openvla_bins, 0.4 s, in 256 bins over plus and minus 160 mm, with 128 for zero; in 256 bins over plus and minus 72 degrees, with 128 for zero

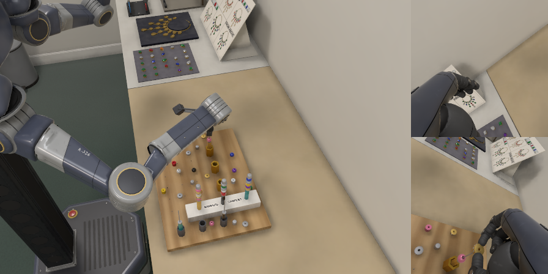R 15 -27 1128, -2 64 77, 8 -77 64, 4, tips 18 33 106, 18 60 108, 7 44 65, -10 42 58, -21 41 52. L -148 -480 1183, 1 67 74, -97 18 -15, 96, tips 15 12 123, 21 -106 124, 4 -106 125, -13 -107 122, -28 -104 102. Base. Camera 974, -1 -67 -74

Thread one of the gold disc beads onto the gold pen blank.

128 134 136 128 128 128 0 128 128 128 128 128 128 128 128 128 128 128 128 128 128 128 128 128 128 128 128 128 255 128 128 128 128 128 128 128 128 128 128 128 128 128 128 128 128 128 128
